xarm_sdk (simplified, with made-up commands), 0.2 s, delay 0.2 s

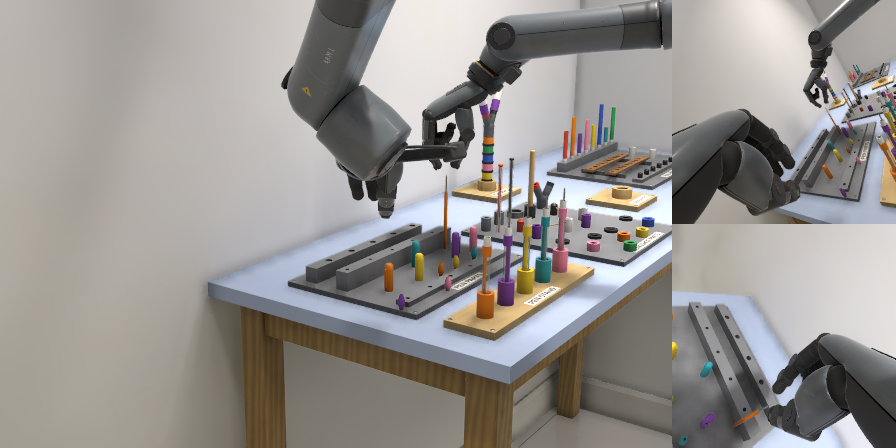R 597 -358 157, 0 0 -100, 92 39 0, 4, tips 17 32 124, 25 61 125, 6 44 75, -13 40 66. L 487 87 207, 17 -48 -86, -50 71 -50, 14, tips 17 -32 124, 25 -62 124, 6 -62 125, -14 -63 121. Camera -12 1062 491, 48 -83 -28, -87 -50 -1
right.set_servo_cartesian([597.4, -357.6, 157.2, 179.7, -0.1, 112.9])
right.set_gripper_position(37)
right.move_thumb(17.0, 31.7, 123.5)
right.move_index(24.8, 61.1, 125.1)
right.move_middle(5.6, 43.7, 74.9)
right.move_ring(-13.1, 40.1, 66.2)
left.set_servo_cartesian([486.9, 87.0, 206.7, -150.0, -7.1, -148.8])
left.set_gripper_position(124)
left.move_thumb(16.6, -31.7, 124.1)
left.move_index(24.9, -62.1, 124.5)
left.move_middle(5.6, -62.4, 124.9)
left.move_ring(-14.0, -62.6, 121.2)

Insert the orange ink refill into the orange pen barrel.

right.set_servo_cartesian([596.3, -357.8, 140.7, 179.7, 0.0, 113.0])
right.set_gripper_position(40)
right.move_thumb(17.1, 31.1, 123.5)
right.move_index(25.1, 60.8, 125.1)
right.move_middle(5.6, 43.8, 75.0)
right.move_ring(-13.2, 40.1, 65.9)
left.set_servo_cartesian([486.8, 86.9, 206.8, -150.0, -7.1, -148.8])
left.set_gripper_position(122)
left.move_thumb(16.9, -31.2, 123.5)
left.move_index(24.5, -61.8, 125.3)
left.move_middle(5.6, -62.8, 124.5)
left.move_ring(-14.4, -62.5, 121.2)
